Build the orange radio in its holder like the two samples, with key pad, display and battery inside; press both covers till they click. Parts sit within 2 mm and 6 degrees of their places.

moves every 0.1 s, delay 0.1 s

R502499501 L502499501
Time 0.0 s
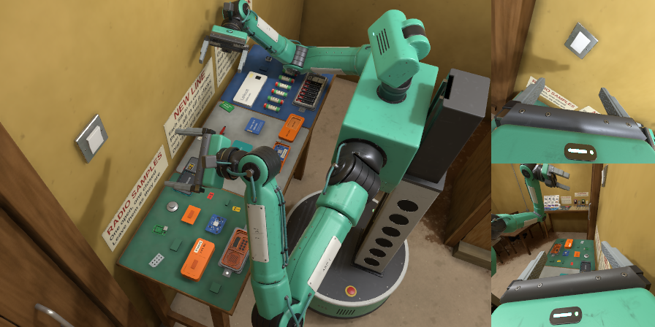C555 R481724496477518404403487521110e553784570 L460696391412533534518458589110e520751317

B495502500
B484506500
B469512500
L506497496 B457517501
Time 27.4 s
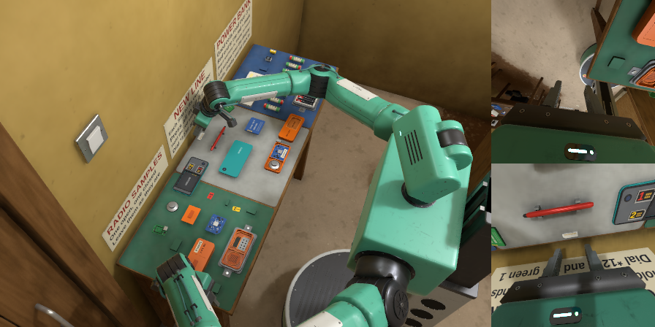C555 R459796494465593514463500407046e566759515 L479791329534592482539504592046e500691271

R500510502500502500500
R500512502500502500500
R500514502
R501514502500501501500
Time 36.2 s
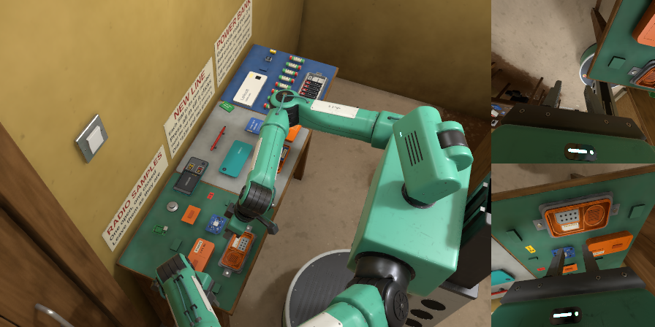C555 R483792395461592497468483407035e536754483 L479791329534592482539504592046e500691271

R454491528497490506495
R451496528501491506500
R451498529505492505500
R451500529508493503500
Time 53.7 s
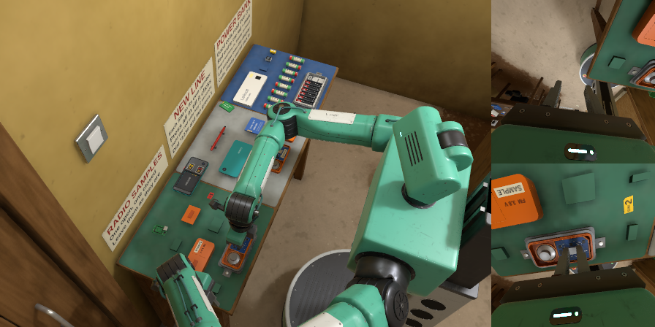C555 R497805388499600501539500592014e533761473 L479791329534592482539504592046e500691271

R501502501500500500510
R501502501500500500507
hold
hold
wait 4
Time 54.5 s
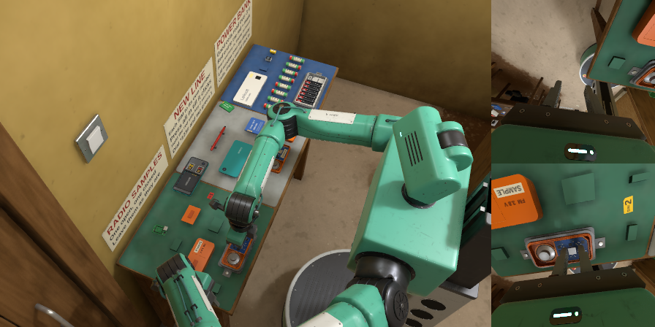C555 R497805388499600500539500592021e533761473 L479791329534592482539504592046e500691271

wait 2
R501496500
R501489501499500502500
R503480505497500508500
R506474512495500514515
R512472526494500519500
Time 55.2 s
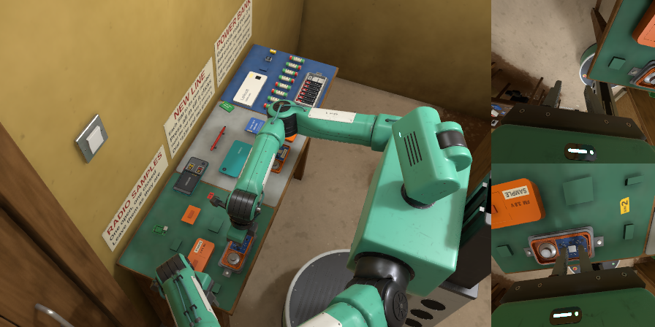C555 R497799389492600498539505592021e535758479 L479791329534592482539504592046e500691271

R517475539494501521525
R521482548496501518500
R523489553499501512515
R523496554502502505500
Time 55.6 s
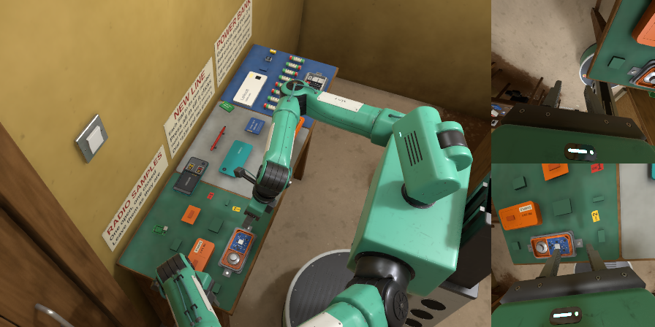C555 R505790406464593491536522591062e550757502 L479791329534592482539504592046e500691271

R523499555504502501500
R523500555506502499500
R524500556506502498500e547490536
R524500555505502498500e551489534
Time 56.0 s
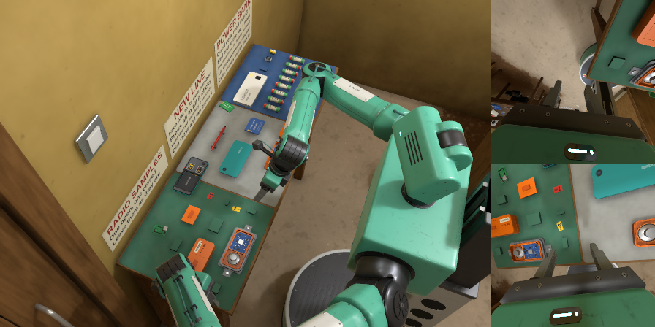C555 R515790430462593498538517591067e570754519 L479791329534592482539504592046e500691271

R523499555505502499500e554490530
R523499555506502498500e554491525
R523500555506502498500e557490522
R523500554506502498500e559491519
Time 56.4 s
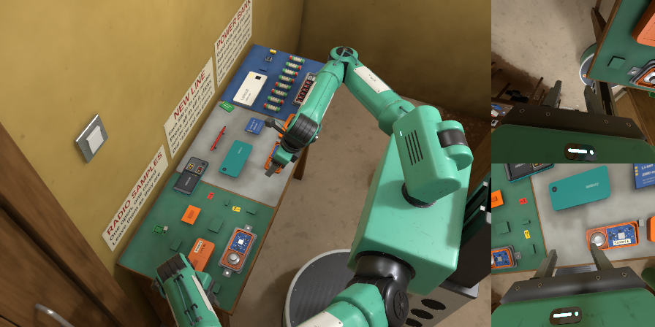C555 R525789454465593506541509591067e595750531 L479791329534592482539504592046e500691271

R523500554506502498500e558488514
R523500554506502498500
R522500554505502498500
R521503550503502499500
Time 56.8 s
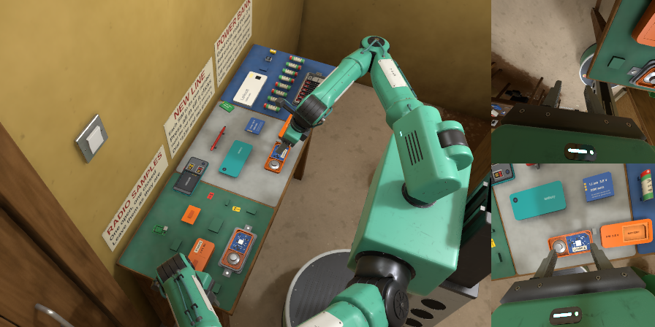C555 R534790478468593515544501590067e621745535 L479791329534592482539504592046e500691271

R519508544502501501500
R513511530501501502500
R508512518500500503500
R503511507
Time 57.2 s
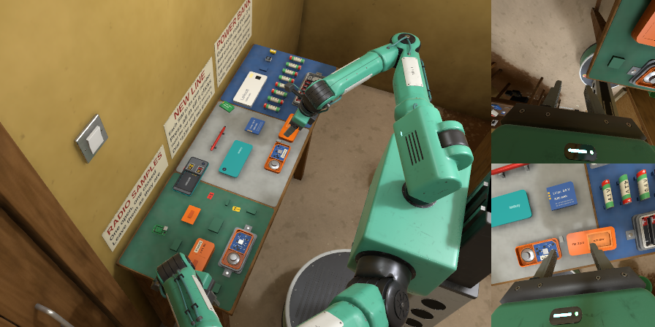C555 R541794494467593518545499589067e640743534 L479791329534592482539504592046e500691271

R502508502
R500503499
hold
R501499499
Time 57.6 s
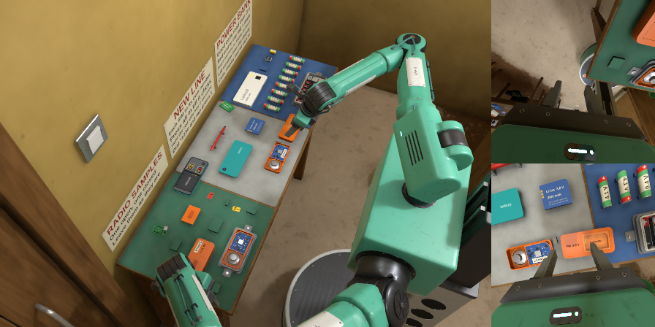C555 R542797495465592517545500589067e641743534 L479791329534592481539504592046e500691271

hold
hold
hold
R500499499
hold
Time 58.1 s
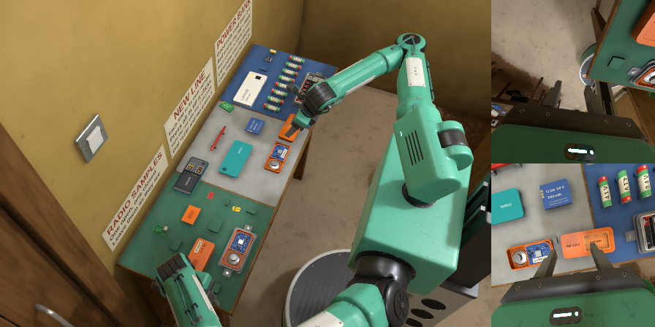C555 R542797495465592517545500589067e641743534 L479791329534592481539504592046e500691271

R500499499
hold
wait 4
R499502501
R497505502
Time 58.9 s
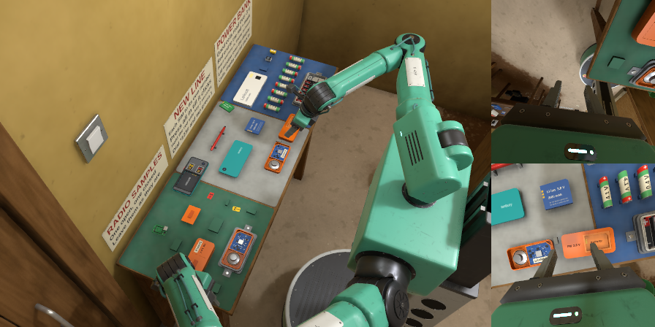C555 R541797495465592517545500589067e640743534 L479791329534592481539504592046e500691271

R495508503
R494512503
R496515502500501500500
R499515501
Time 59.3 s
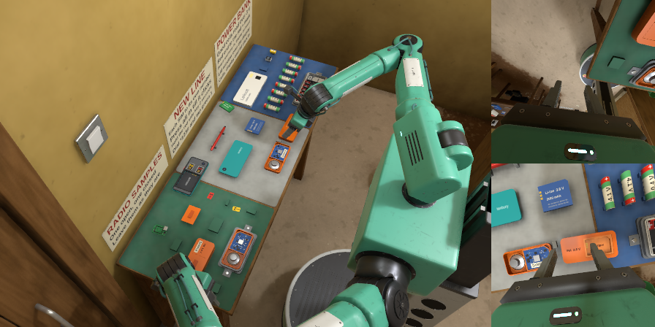C555 R539801497466592517545500589067e638745534 L479791329534592481539504592046e500691271

R501512500
R501508500
R501504499
hold
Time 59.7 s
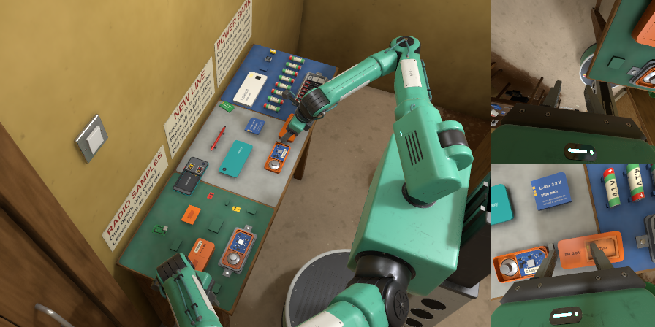C555 R539806497466592518546500589067e638746534 L479791329534592482539504592046e500691271

hold
R500500500
R500499500500500500481
hold
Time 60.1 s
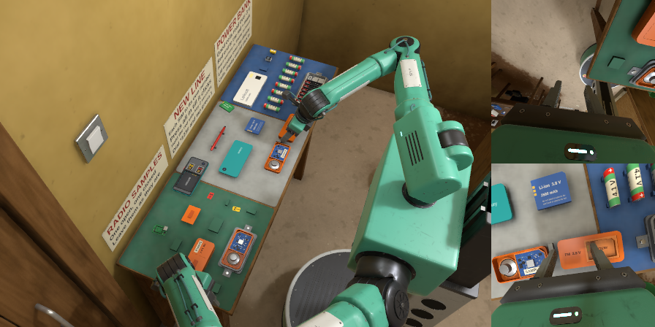C555 R539806497466592518546499589061e638746534 L479791329534592481539504592046e500691271

hold
R501499499499500501500
hold
R501500499
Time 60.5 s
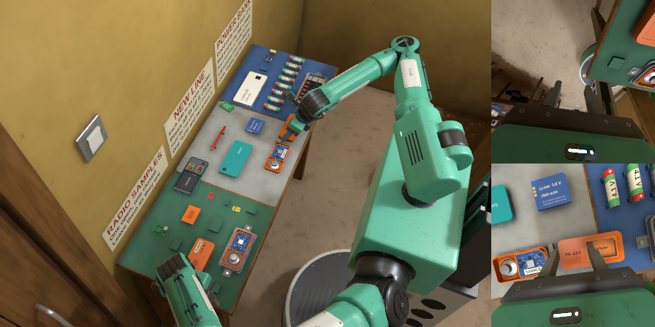C555 R539806497465592518546500589056e638746534 L479791329534592481539504592046e500691271

R501500499500500500490
hold
hold
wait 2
R500494500
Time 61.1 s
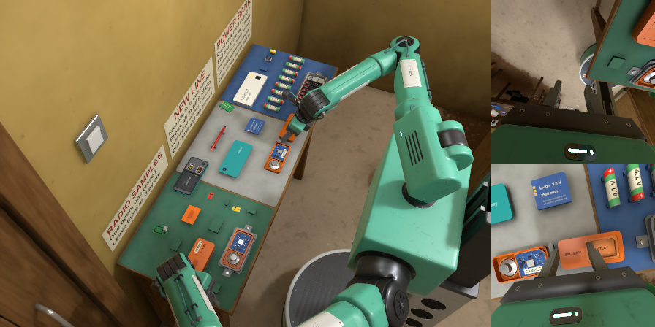C555 R539806497466592518545499589056e638746534 L479791329534592481539504592046e500691271

R500487499
R499479495500500499500
R497473489501500498500e484494503
R491472475
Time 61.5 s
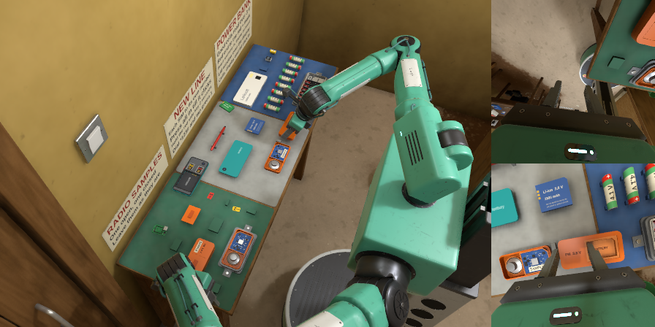C555 R538799496466592518546499589056e635745534 L479791329534592481539504592046e500691271

R486474461499499499500
R483482451497499499500
R481489446496498500500
R481495444495498502500
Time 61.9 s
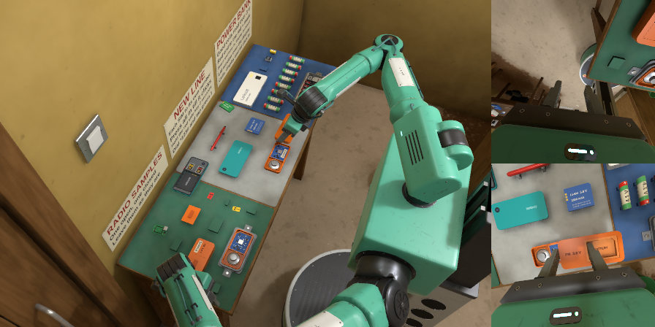C555 R532790478467593515545501589056e612747534 L479791329534592481539504592046e500691271

R481498443494498502500e441510488
R481499443494498502500e441508484
R480499443494498502500e441509479
R480500444494498502500e444512475
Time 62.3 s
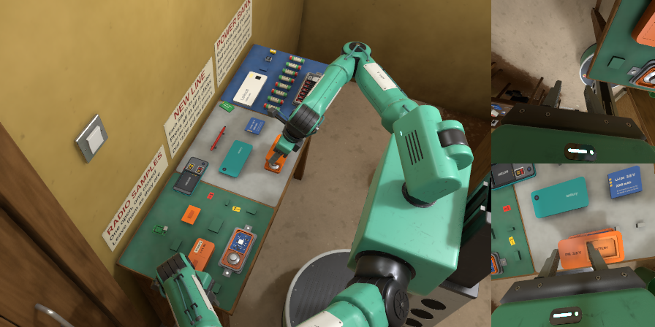C555 R523789454464593507542509590056e586751528 L479791329534592481539504592046e500691271

R480500444494498501500e446510472
R481499444494498501500
R481499444495498501500
R481499444495498502500
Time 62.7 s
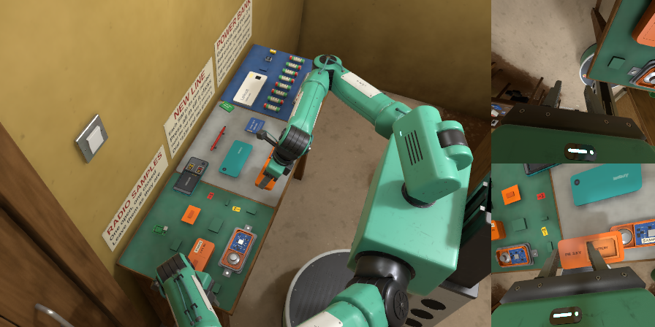C555 R513790429463593498539518590056e563755514 L479791329534592481539504592046e500691271

R480499443495498502500
R480499444495499501500e461505459
R481499444495499501500e464502457
R481499444498499500500
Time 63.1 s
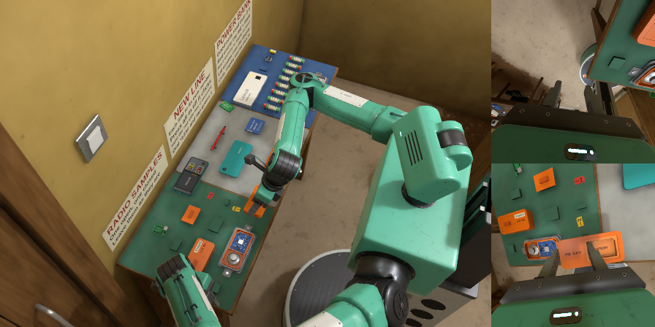C555 R504790404462592491537524590056e545757496 L479791329534592482539504592046e500691271

R481500445502499500500
R482504449509500499500
R484509455514502498500
R489512468516503498500
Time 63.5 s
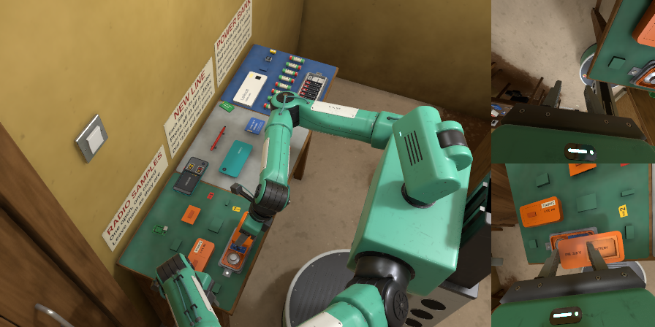C555 R495791381464593498537516591056e530754469 L479791329534592481539504592046e500691271

R494513482514502498500
R498511494508501499500
R501508500
R502504501
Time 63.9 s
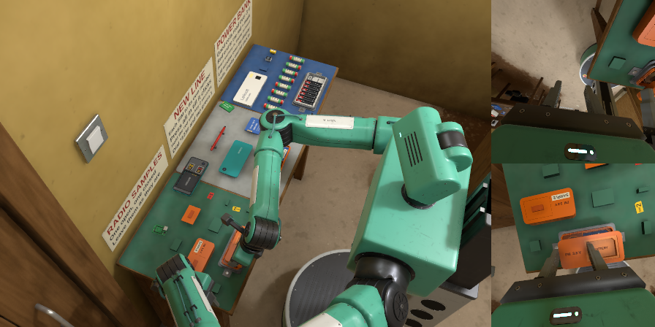C555 R492797374467593514540500592056e526753458 L479791329534592482539504592046e500691271

R501501500500500500500
hold
hold
hold
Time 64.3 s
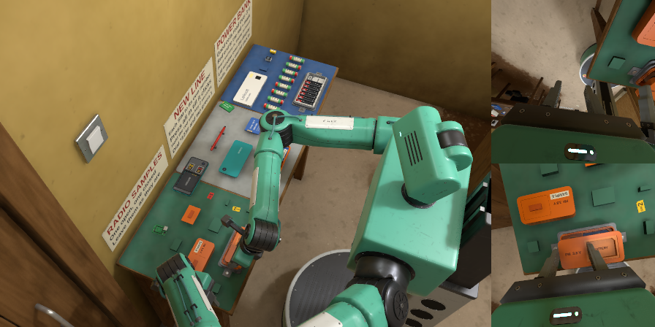C555 R492798374467593514540500592056e526753457 L479791329534592482539504592046e500691271

hold
R502499502
R502499502
hold
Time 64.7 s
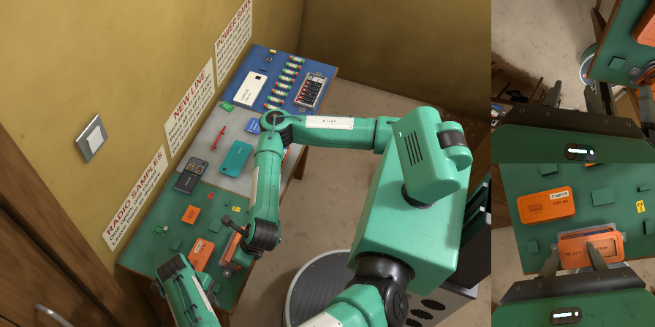C555 R493798374467593514540500592056e526753458 L479791329534592482539504592046e500691271

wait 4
R500500502
R498501502
R495503503
R494504503
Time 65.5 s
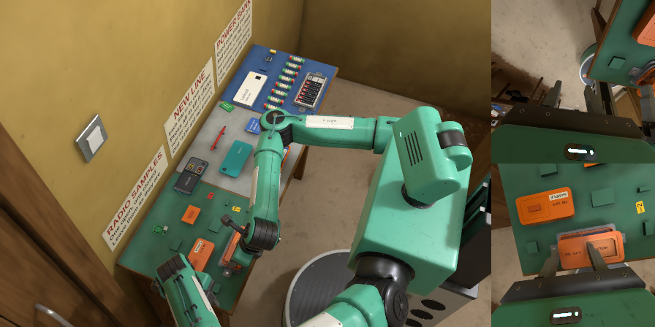C555 R492798374467593514540500592056e526753458 L479791329534592482539504592046e500691271

R496503503
R498502502
R500502501
hold
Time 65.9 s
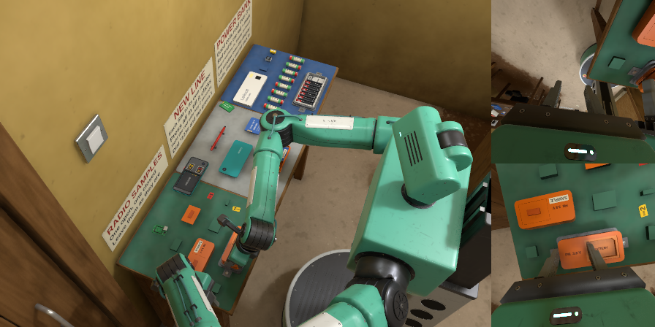C555 R490800375467593514540500592056e527754459 L479791329534592482539504592046e500691271

R501501500
R501502500
R502502501
R502501501
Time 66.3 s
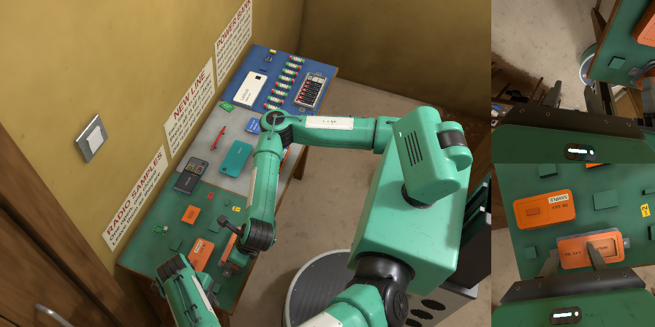C555 R490801375467593515540500592056e527754459 L479791329534592482539504592046e500691271

hold
R501501500
hold
hold
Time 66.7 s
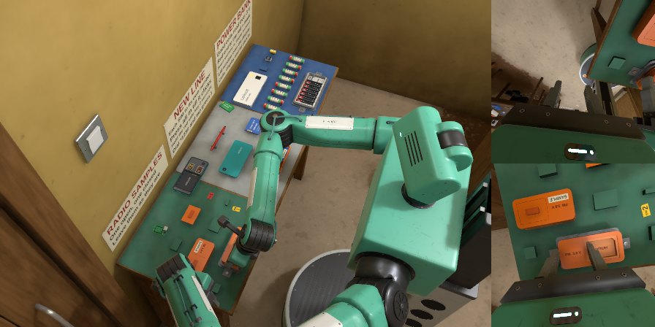C555 R490801375466593515540500592056e527754458 L479791329534592482539504592046e500691271

R501503500
R501506500498500500500
R501510500497500501500
R501513500496500501500
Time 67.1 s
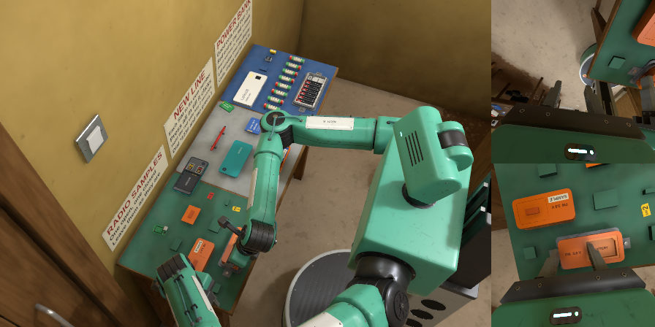C555 R490802375465593515540500592056e527755458 L479791329534592482539504592046e500691271

R501516500
R501518500496500500500
R501518500
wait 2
R501513500
R501508500498500499500
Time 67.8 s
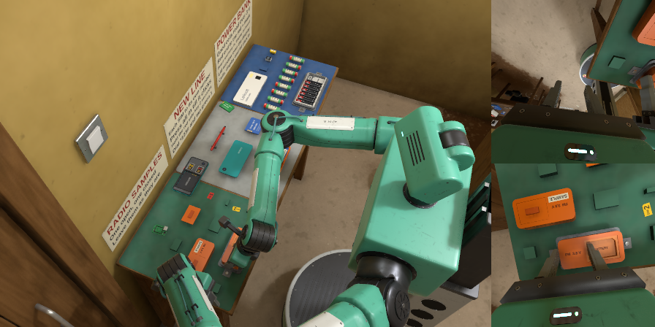C555 R490802375465592515540501592056e527755459 L479791329534592482539504592046e500691271

R501504501499501499500
R501500501500501499500
R501499501500500499500
hold
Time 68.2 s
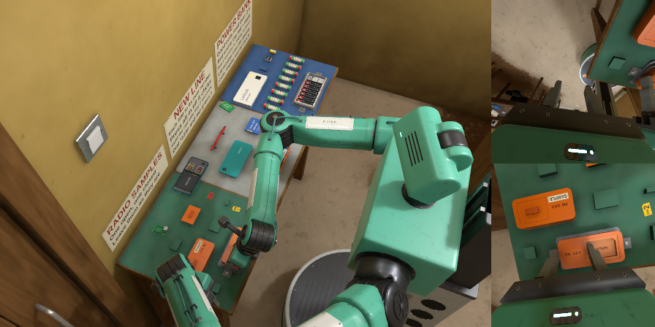C555 R490802375466593515540500591056e527755459 L479791329534592482539504592046e500691271

hold
hold
R502500501500500500510
R502500501500500500509
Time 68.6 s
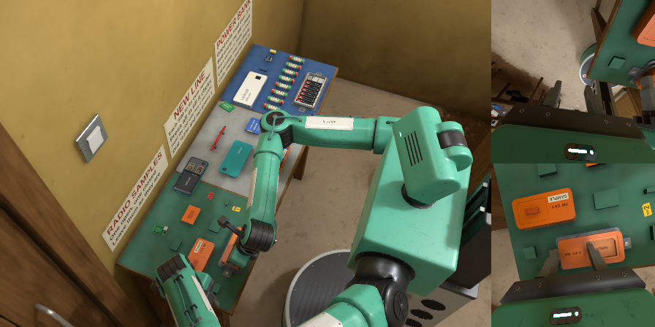C555 R490802375466593514540501592066e527755459 L479791329534592482539504592046e500691271

hold
hold
R501500500
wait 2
R501495500
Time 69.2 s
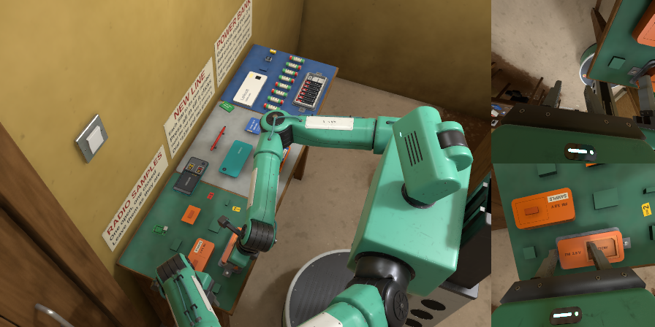C555 R490802375466593515540500592065e527755459 L479791329534592482539504592046e500691271

R501489501499500500500
R501481506494500501500
R500477513489499502493
R500477527486499504500
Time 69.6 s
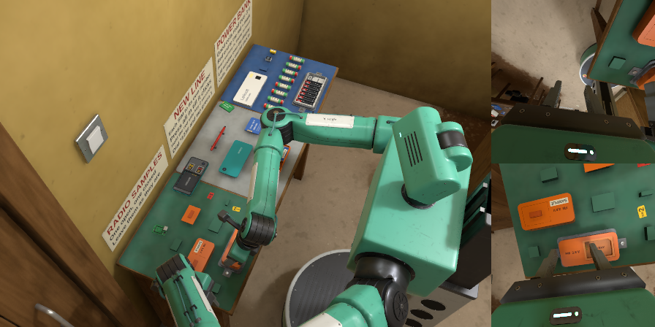C555 R490795378465593507539508592064e528754465 L479791329534592482539504592046e500691271

R500481540484499504487
R499488551487500504500
R499494557492502503493
R498498558498503502500
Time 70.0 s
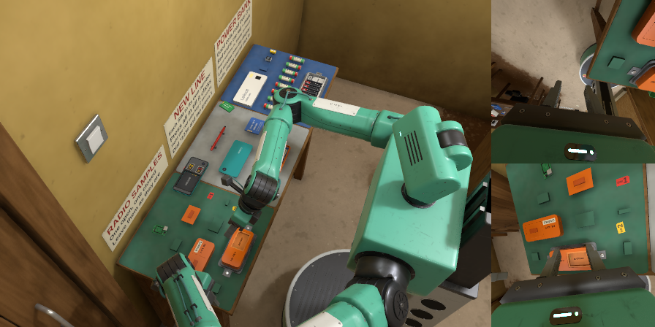C555 R489789399459591490539527588044e541757490 L479791329534592482539504592046e500691271

R498500559502504501500
R499500559504505500500
R499499559504505500500e530491534
R498499560504504500500
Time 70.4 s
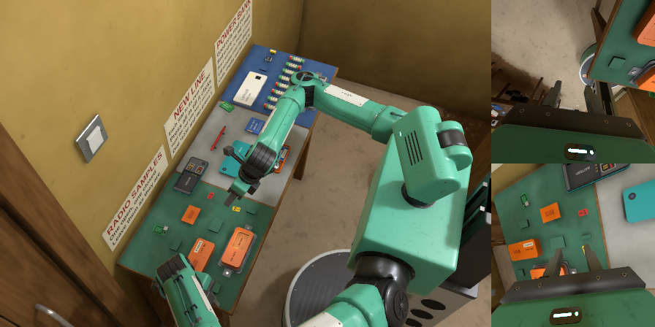C555 R488789424458591496544524586044e555755507 L479791329534592482539504592046e500691271

R498500560505504500500
R498500560505505500500
R498499559504505500500
R499499559504504500500
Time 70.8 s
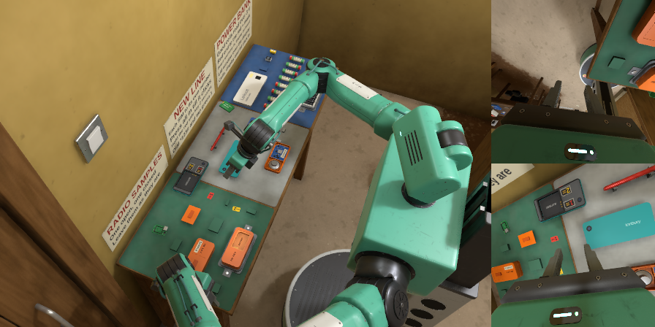C555 R487790450458591505550519585044e569753519 L479791329534592482539504592046e500691271

R499499559504504500500
R498499559504504500500e529493517
R498500559504504500500e526492514
R498500560504505500500e526494513
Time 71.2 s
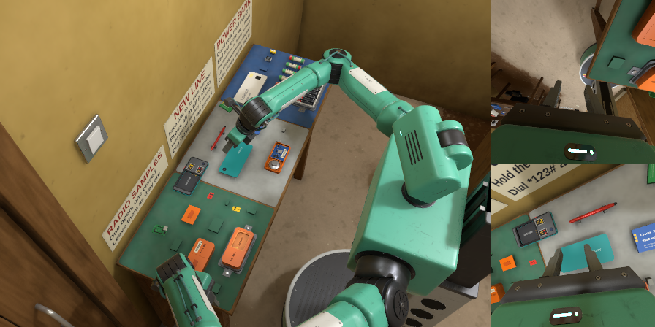C555 R486789476459591512555514583044e582750526 L479791329534592482539504592046e500691271

R498499560503505501500
R498499559503504501500
R499500558504504500500
R498500559505505499500
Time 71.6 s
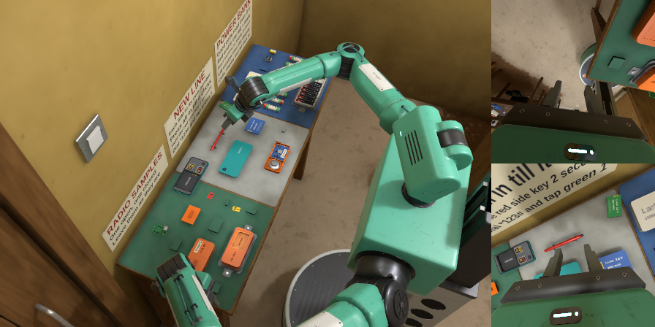C555 R486790502460590519560510579044e592749530 L479791329534592482539504592046e500691271

R498500558504505499500
R498503554504504498500
R499507548504504496500e499497500
R500511533503503496500e496498499
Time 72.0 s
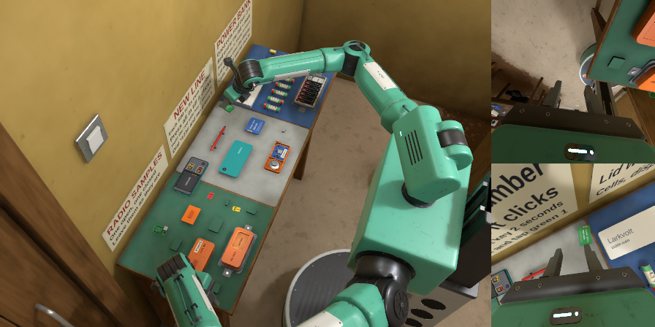C555 R485792525465590526565503576044e595748531 L479791329534592481539504592046e500691271

R500513519502502497500
R500511507
R501507501
R501503499500500500500
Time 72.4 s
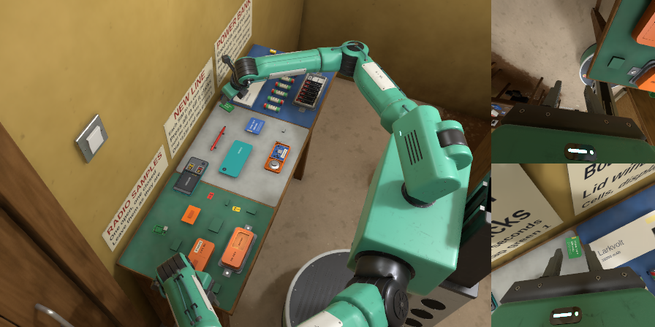C555 R484796531468591528567500575044e594749531 L479791329534592481539504592046e500691271

R501501500
hold
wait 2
R501498499
R501498498
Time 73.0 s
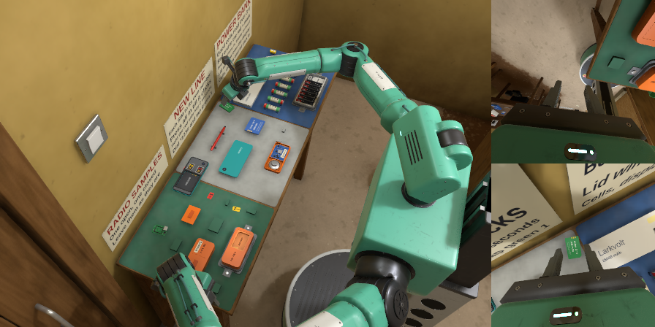C555 R485797531469591528567500575044e594749531 L479791329534592481539504592046e500691271

R501498498
hold
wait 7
R501500500
hold
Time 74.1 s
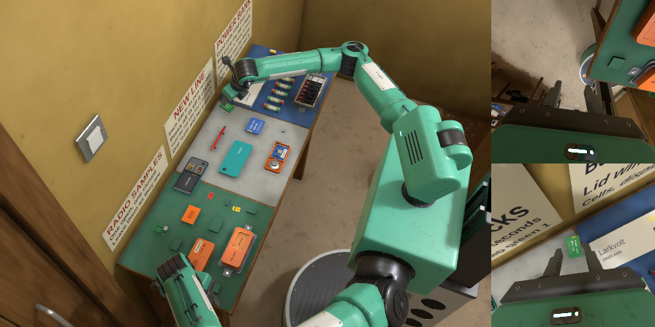C555 R485797530469591528567500575044e594749531 L479791329534592481539504592046e500691271

hold
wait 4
R499501501
R497504503500499500500
R495509504
